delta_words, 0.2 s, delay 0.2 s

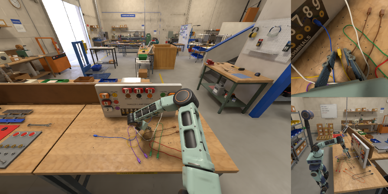R 19 702 563, 38 82 44, 77 -1 -64, 34. Base. Head 0 34. Camera 729, 0 56 83, 100 0 0

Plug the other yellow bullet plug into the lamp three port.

R right 0 close 34
